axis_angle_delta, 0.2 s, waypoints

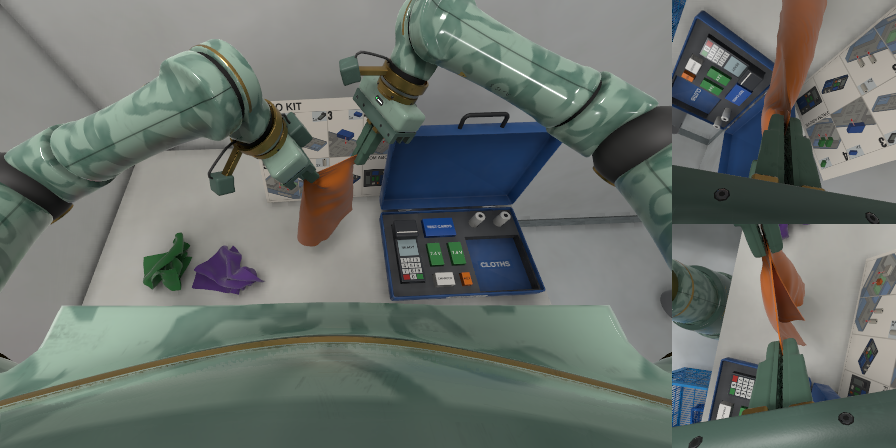R 408 -42 373, -19 37 -91, 89 46 0, 2. L 367 46 377, 22 -37 -90, 86 50 1, 3. Base. Head 0 63. Camera 84 2 741, 45 0 -89, 0 -100 0

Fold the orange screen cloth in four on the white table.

right position: 0.1 -0.2 0.0; rotation: 0.91 0.27 0.32 0.3; gripper: 0.0
left position: 0.0 -0.1 -0.1; rotation: 0.90 0.43 0.05 0.5; gripper: 0.5
base: -0.1 0.4 1.6
